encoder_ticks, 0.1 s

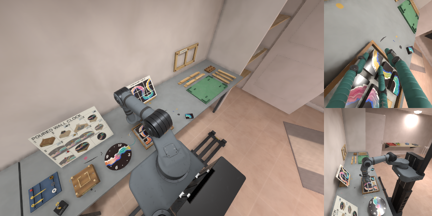R joints 16 -20 89 99 105 -58 116, 499 -244 45, -1 -77 -64, -1 -64 77, 60. Torso joints 974. Base. Head -41 52. Camera -3 119 951, 47 -41 -78, -65 -76 0
2225,1815,3062,3170,3237,1388,3366,60,974,0,0,2048,1583,2635

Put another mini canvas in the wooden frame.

2225,1816,3069,3163,3235,1389,3366,57,974,0,0,2048,1584,2635
